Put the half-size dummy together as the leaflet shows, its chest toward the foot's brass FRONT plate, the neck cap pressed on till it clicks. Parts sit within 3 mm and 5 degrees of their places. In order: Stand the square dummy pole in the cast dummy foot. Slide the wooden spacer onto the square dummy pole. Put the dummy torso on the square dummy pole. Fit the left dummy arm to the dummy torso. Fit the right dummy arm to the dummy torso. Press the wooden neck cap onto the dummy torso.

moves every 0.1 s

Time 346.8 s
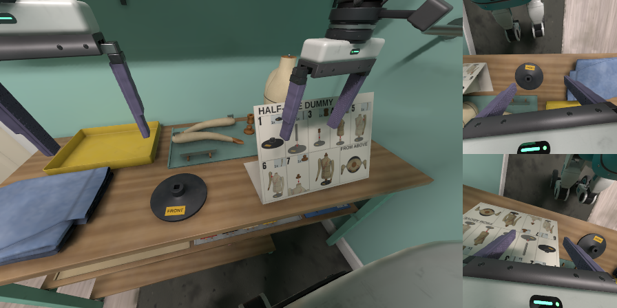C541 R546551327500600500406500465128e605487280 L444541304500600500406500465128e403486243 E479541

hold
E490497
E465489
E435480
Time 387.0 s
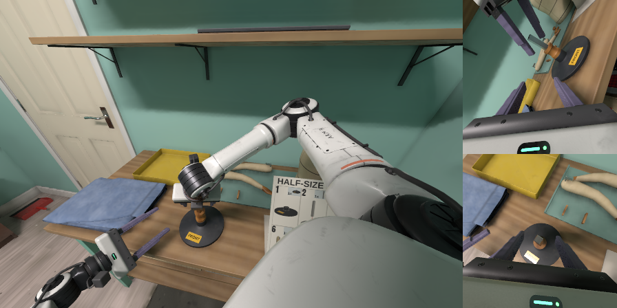C533 R470616347482587545598514513091e548535345 L437628336555515582543579456075e412592211 E453533

R498467538493495514500
R501468539493495515500
R505469540493496515500
R509470540494496514500
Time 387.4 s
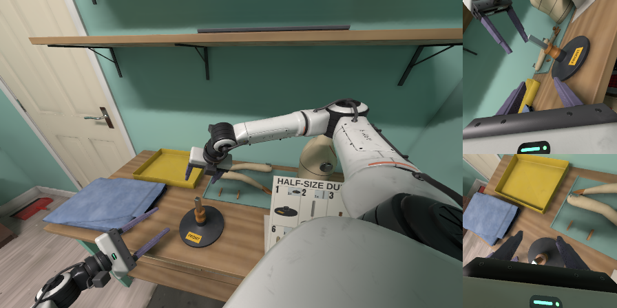C533 R470603362463586535593534517090e572535341 L437628336555515582543579456075e412592211 E453533

R512470539496496514500
R517471538497496513500
R521472538498495512500
R525474537499495512500
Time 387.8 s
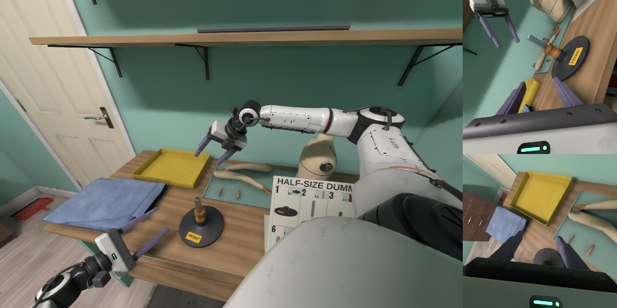C533 R477588381442577526581555520090e586538334 L437628336555515582543579456075e412592211 E453533

R529476534500496511500
R533478531502496510500
R537479529503496509500
R540481527504496507500
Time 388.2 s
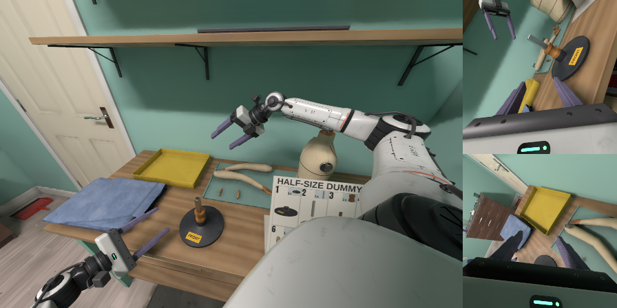C533 R490579394430568523571566525090e594541328 L437628336555515582543579456075e412592211 E453533

R542482523505496506500
R545484519506496505500e513507487
R547485516507496504500e512508487
R549486513508495503500e511508488
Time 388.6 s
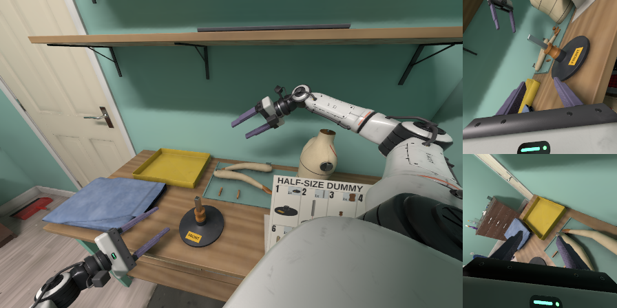C533 R509571403423559524563569534090e600543323 L437627336555515582543579456075e412592211 E453533

R550488509509495502500e510509487
R551490505510495501500
R551490501511495499500
R552492497511495498500
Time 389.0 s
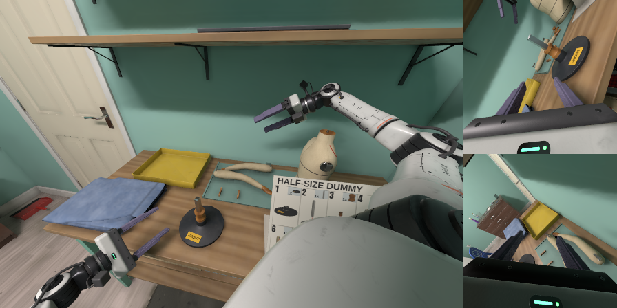C533 R534565406419553526558564551090e605547317 L437628336555515582543579456075e412592211 E453533

R552492494511495497500
R551493491512495497500
R550494488512495496500e508511486
R550494485512494494500
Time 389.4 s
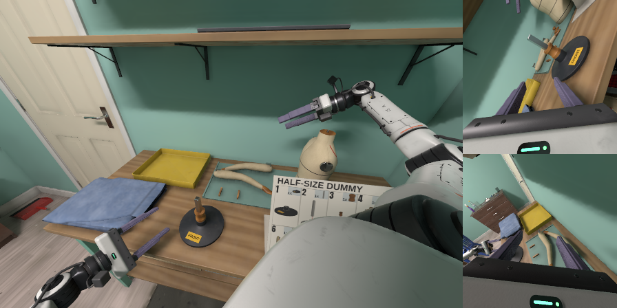C533 R557562402420551530556550565090e609551311 L437628336555515582543579456075e412592211 E453533

R549494482513494494500
R548495479513494493500
R547495477513493492500
R546495475512493492500e506502488
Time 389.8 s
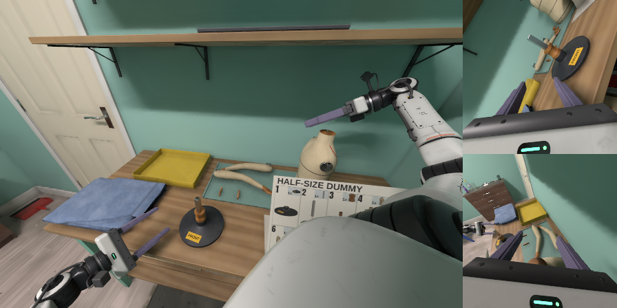C533 R578560393422553533554530579090e613553304 L437628336555515582543579456075e412592211 E453533

R545496472512493491500e506503487
R541497472512493491500e508498485
R535499474511494491500e511492480
R524502481509495493500e510491480
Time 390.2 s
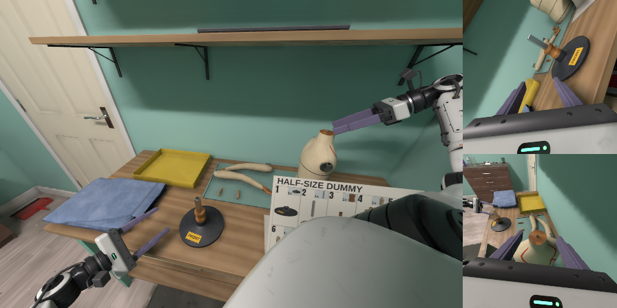C533 R597559381426557536548508587090e616552296 L437628336555515582543579456075e412592211 E453533

R511504490506496495500e506494487
R502505497503498497500e503498493
hold
hold
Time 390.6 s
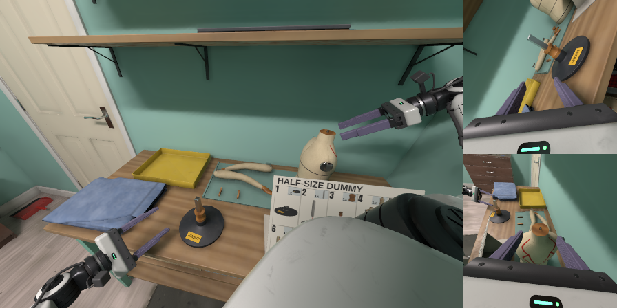C533 R599560378427558537545500589090e618551292 L437628336555515582543579456075e412592211 E453533

R500500500
hold
R497502501
R492506504
R487510506
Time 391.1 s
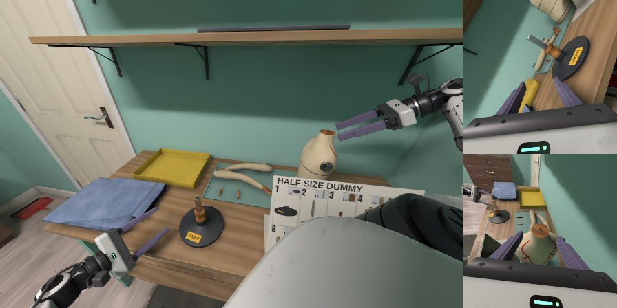C533 R597562380427558537545500589090e618552292 L437628336555515582543579456075e412592211 E453533

R483513507
R483513508
R486512507
R489509506
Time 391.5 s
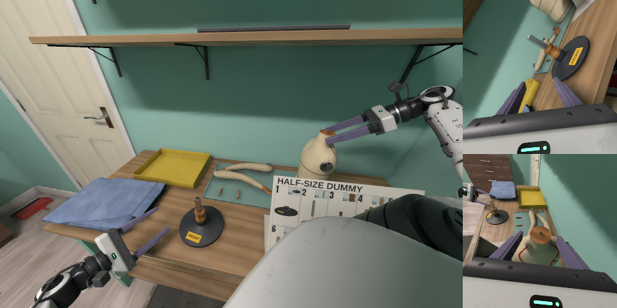C533 R590567383427558537545500589090e618555291 L437628336555515582543579456075e412592211 E453533

R492506504
R495504502
R498502501
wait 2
R500500500500500500460
R500500500500500500460
R500500500500500500460
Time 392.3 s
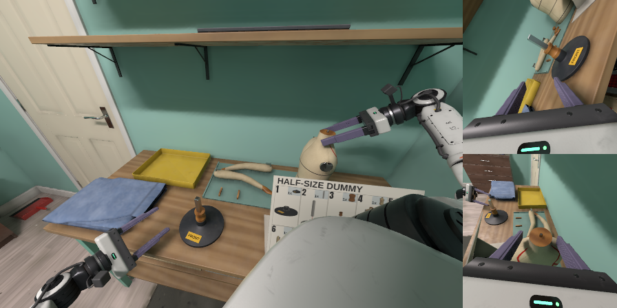C533 R588569384427558537545500589090e617556291 L437628336555515582543579456075e412592211 E453533

hold
hold
R500500500500500500460
R500500500500500500460
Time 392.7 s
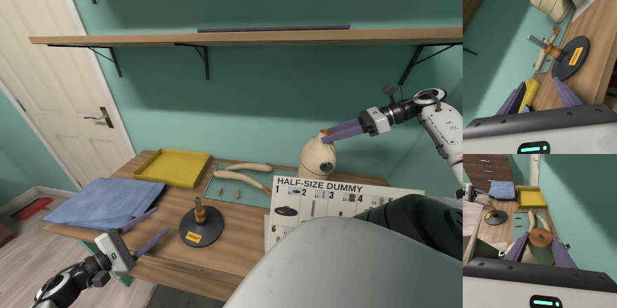C533 R588568384427558537545500589057e617556291 L437628336555515582543579456075e412592211 E453533

R500501499500500500460
R500501499500500500490
R500501500499500500490
R500499500499500500490
R500495499
R500490499
